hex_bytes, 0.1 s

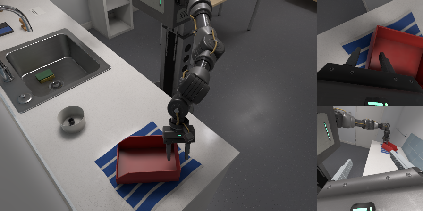R -292 503 1185, 72 23 -66, -54 -41 -73, 110. L 93 785 433, 2 90 -43, -100 -1 -7, 55. Camera 850, 2 75 66, 100 -3 0

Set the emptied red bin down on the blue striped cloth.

80080080080080080000082980075280080080080B
